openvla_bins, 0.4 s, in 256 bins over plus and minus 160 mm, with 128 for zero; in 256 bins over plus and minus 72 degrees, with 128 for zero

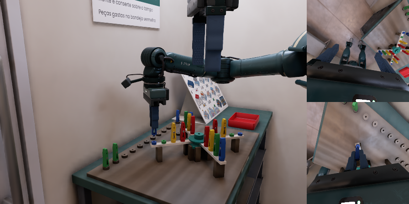R 2 69 773, 1 97 23, -23 -22 95, 11. L 83 -68 393, 1 97 23, 1 -23 97, 110. Base. Camera 387, -1 -97 -23

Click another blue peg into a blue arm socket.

128 131 129 128 128 128 0 128 128 128 128 128 128 255 128 128 128
